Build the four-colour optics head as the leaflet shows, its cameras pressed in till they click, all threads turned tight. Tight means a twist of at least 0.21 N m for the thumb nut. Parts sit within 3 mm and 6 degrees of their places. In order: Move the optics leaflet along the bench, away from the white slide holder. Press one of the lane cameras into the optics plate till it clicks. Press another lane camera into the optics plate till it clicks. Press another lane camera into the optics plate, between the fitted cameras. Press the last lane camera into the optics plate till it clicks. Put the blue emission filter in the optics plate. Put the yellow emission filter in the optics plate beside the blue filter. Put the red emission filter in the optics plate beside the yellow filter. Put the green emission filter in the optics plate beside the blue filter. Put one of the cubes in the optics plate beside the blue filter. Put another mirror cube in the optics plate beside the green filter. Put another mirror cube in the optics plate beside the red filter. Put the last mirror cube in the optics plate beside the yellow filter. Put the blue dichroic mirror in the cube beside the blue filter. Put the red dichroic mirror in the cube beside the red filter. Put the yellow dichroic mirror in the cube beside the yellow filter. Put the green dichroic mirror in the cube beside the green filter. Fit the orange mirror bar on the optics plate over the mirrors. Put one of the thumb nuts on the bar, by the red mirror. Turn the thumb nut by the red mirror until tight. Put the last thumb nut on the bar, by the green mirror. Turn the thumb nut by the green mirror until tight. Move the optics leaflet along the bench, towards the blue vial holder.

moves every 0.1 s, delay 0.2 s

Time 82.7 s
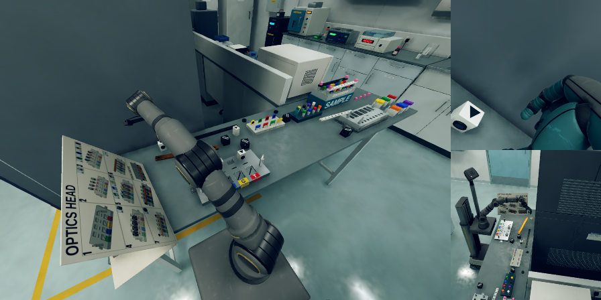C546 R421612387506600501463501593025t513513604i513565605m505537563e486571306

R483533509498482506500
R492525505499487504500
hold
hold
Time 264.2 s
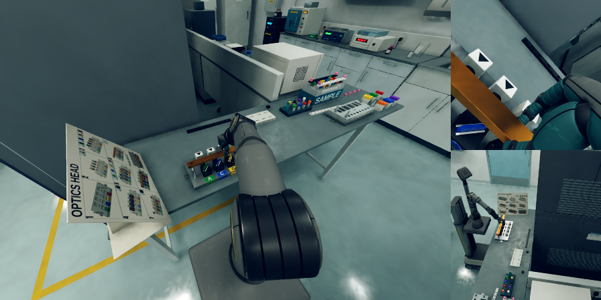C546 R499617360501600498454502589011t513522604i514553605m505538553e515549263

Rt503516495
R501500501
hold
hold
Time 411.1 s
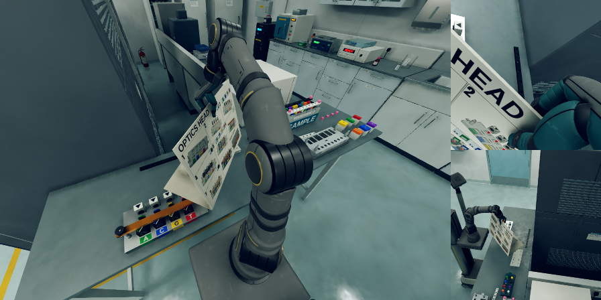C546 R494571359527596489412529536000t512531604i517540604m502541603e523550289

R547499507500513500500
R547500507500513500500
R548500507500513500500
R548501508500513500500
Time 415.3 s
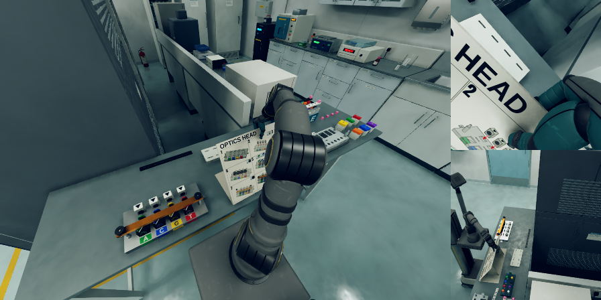C546 R539612380514595474455530584000t512530604i518542605m502543604e532552295

Rt500498499i500502499m499503499
R500500500t500492500i500513499m500511500
Rt500486500i499519500m500515501
Rt501484501i500520501m501516502
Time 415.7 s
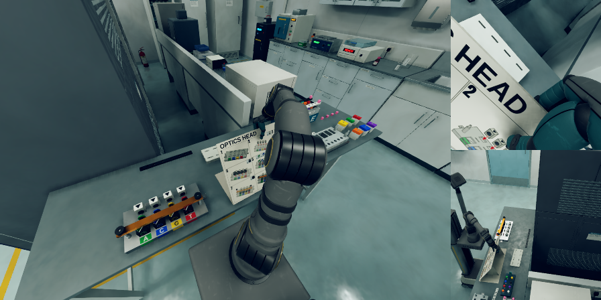C546 R539612380514596474455530584006t512527603i518545604m501547603e532552295

Rt501490501m501513501
Rm502508501
hold
hold
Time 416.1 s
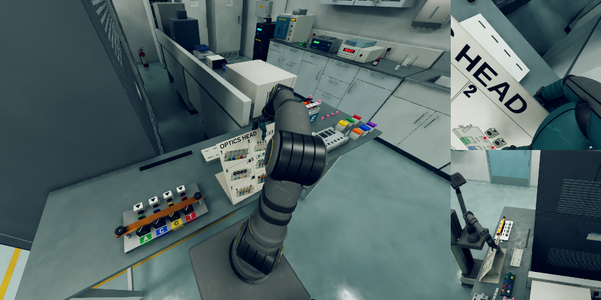C546 R539612379514596474455530584037t513513604i518564605m502563605e532552295

hold
R499496501
R498489503
R497480505501500500500
R496472508
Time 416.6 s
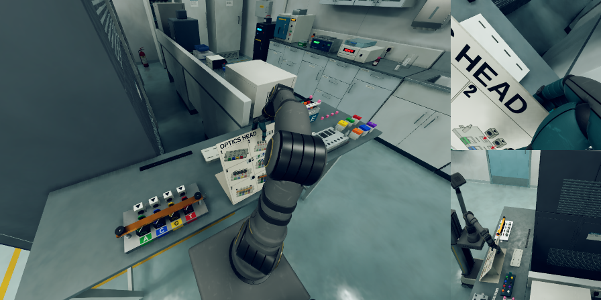C546 R539612379514596474455530584040t513513605i518565605m503565605e532552295

R496469509
R495468509
R496474507e505503507
R497484504
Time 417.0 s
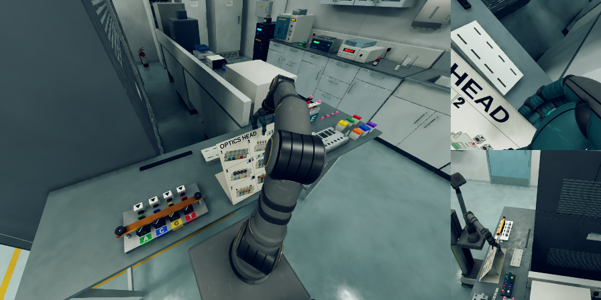C546 R538601382514596475455529585040t513513605i518565605m503565605e532552296

hold
R500498501
hold
hold
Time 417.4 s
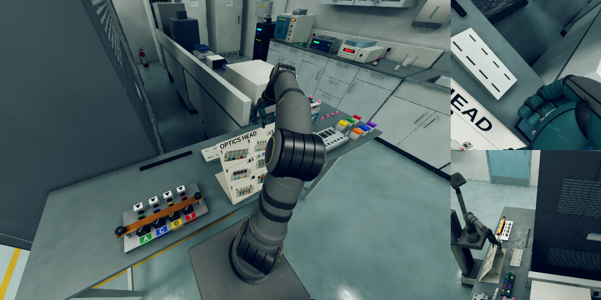C546 R537597383514596475455529585040t513513605i518565605m503565605e533553297

R502490497t500498500i500503500m500502500
R505479491501500501500t500493500i500508500m500508500
R513472475504500502500t500487500i500513500m500513500
R521471459508500504500t500487500i500513500m500513500
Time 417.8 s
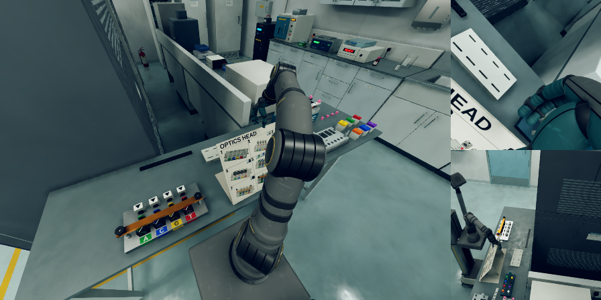C546 R538595382514596475455529585044t513511605i518568605m503568605e533553297

R527477446510500505500
R529484442510500505500
R526491449509500505500
R521496459507500504500
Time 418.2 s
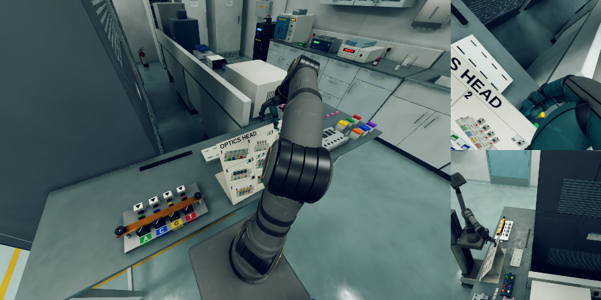C546 R545587367509598485454518587069t513498605i518580605m503580606e527548282

R513499475
hold
hold
hold
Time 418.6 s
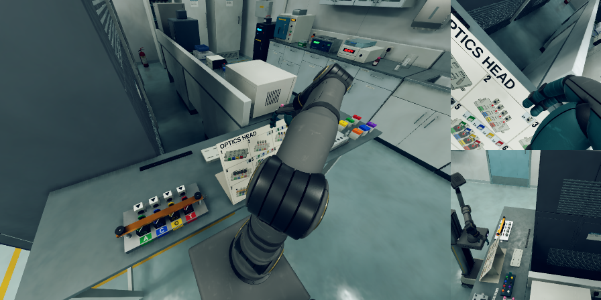C546 R551586357505599491453510588070t513498605i518581605m503580605e522548275

hold
hold
hold
hold
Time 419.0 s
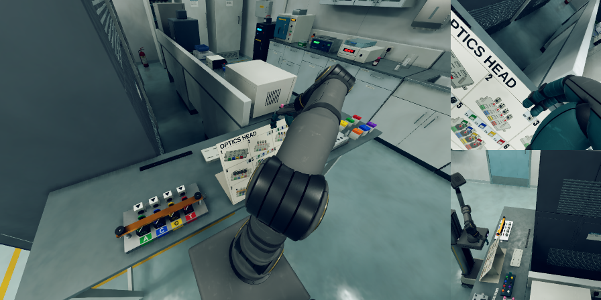C546 R551586357505599491453511588070t513498605i518581605m503580605e522548275

hold
hold
hold
hold
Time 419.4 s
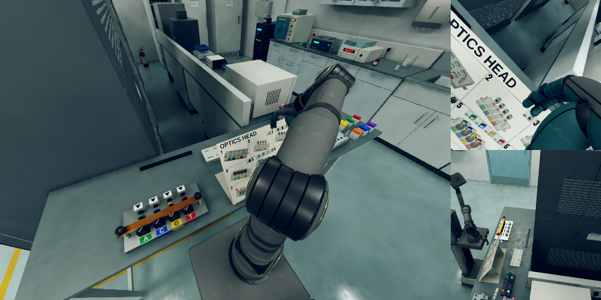C546 R551586357505599491453511588070t513498605i518581605m503580605e522548275

done
